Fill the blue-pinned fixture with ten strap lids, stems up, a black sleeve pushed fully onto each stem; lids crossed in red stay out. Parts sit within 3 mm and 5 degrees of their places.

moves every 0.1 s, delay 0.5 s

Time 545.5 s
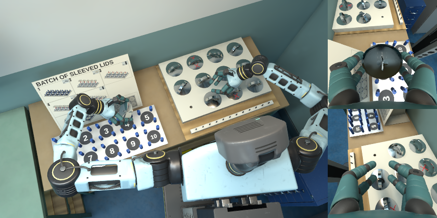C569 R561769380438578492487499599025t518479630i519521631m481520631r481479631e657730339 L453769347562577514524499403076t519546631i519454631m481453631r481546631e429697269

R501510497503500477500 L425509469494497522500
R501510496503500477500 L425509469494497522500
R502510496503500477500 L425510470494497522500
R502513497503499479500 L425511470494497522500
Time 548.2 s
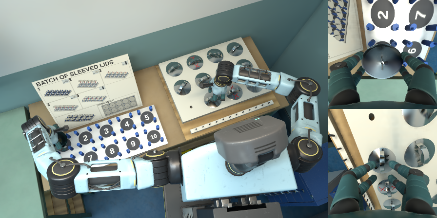C569 R563784378500600500484500599025t518480630i519521631m481520631r481479631e635725353 L381785319500600500534500406076t519546631i519454631m481453631r481546631e429696269

R501520498 L502517499
R502512499501500500500 L502509499500500500500
R501506499
hold
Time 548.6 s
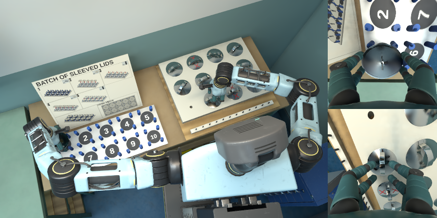C569 R563789378500600500484500599025t518480630i519521631m481520631r481479631e635727352 L382791319501600501535500406076t519546631i519454631m481453631r481546631e429700271

hold
R501500499 L501499499
hold
Rt500504500i500495500m500496500r500505500 Lt500496500i501507500m501507500r501493500
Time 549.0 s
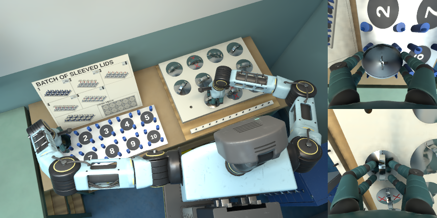C569 R563794378500600500484500599025t518480630i519521631m481520631r481479631e635730352 L382796320502600501535500406076t519546631i519454631m481453631r481546631e428702272

Lt500501500i500499500m500499500r500499500
Ri500495500m500496500r500505500 Lt500502500i500498500m500498500r500502500
Rt500504500i500495500m500496500r500505500 Lt500504500i500496500m500496500r500504500
Ri500495500m500496500r500505500 Lt500505500i500495500m500495500r500505500
Rt500504500i500495500m500496500r500505500 Lr500505500
Rt500504500i500495500m500496500r500505500 Li500498500m500498500r500502500
